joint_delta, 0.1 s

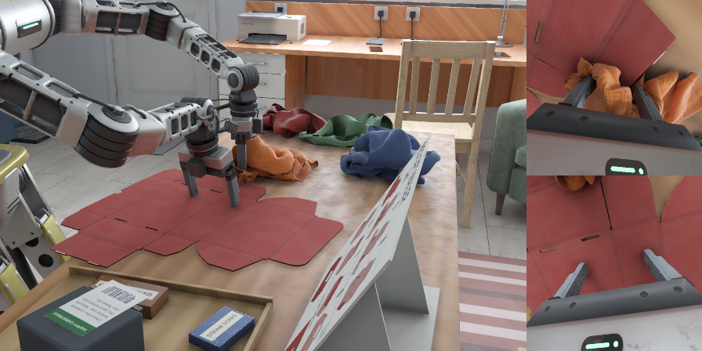R joints 61 8 -85 80 59 -71 11, 445 67 17, 12 22 -97, 87 -49 0, 100. L joints 83 40 -108 79 87 -68 -144, 504 246 35, 1 2 -100, 8 100 2, 73. Torso joints 416. Base. Camera 579 -1168 534, -2 93 -35, 100 2 1

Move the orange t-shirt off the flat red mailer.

R497499498495498504499501 L518508508514507478498502 B500500500
